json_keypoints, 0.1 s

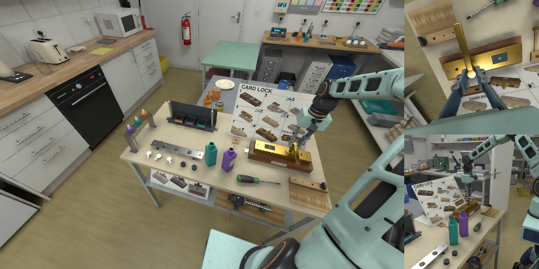R 559 -121 133, 0 0 -100, 1 100 0, 22. Base. Camera -4 159 681, 65 20 -73, 30 -95 0
{"arm": {"points": [558.8, -121.2, 253.0, 558.7, -142.3, 133.0, 559.0, -100.1, 133.0]}, "base": [0.0, 0.0, 0.000]}

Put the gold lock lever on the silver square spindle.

{"arm": {"points": [559.0, -121.2, 239.0, 558.8, -131.2, 119.0, 558.9, -111.2, 119.0]}}
